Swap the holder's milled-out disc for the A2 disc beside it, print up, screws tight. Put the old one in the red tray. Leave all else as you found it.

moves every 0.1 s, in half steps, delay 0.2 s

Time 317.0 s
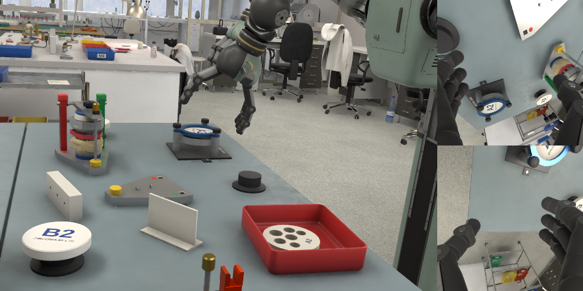C516 R513544609463593493436469429086t500448645i523550647m500551647r477550647e559456684 L502552499460590517408462486112t500566645i523436647m500436647r477436646e589472444

R503498503503496503500i500512500m500512500r500512500
Rt500489500i500512499m500511499r500512499
Rt500492500i500511499m500510499r500509500
Ri500507500r500507500
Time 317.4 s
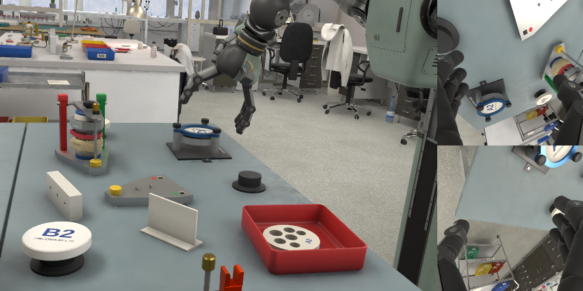C516 R514543611459591492446469422115t500434645i523565647m500566647r477565647e560456685 L502552499460590517408462486112t500566645i523436647m500436647r477436646e589472444

Rt500495499i500504500m500503500r500504500
hold
hold
hold
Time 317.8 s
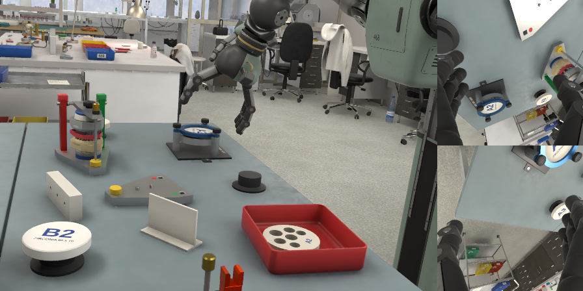C516 R514543611459591493446469422126t500427645i523574646m500574646r477574647e560456685 L502552499460590517408462486112t500566645i523436647m500436647r477436646e589472444

hold
hold
hold
hold
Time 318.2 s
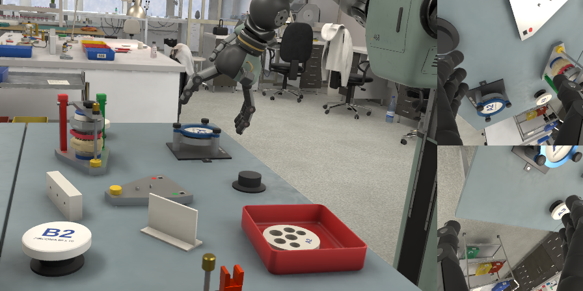C516 R514543611459591493446469422126t500425644i523574646m500574647r477574646e560456685 L502552499460590517408462486112t500566645i523436647m500436647r477436646e589472444

hold
hold
hold
hold
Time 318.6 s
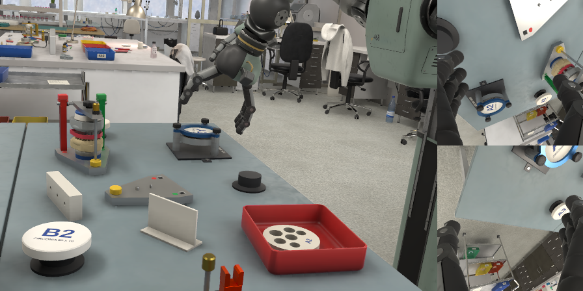C516 R514543611459591493446469422126t500425644i523574646m500574647r477574646e560456685 L502552499460590517408462486112t500566645i523436647m500436647r477436646e589472444

done
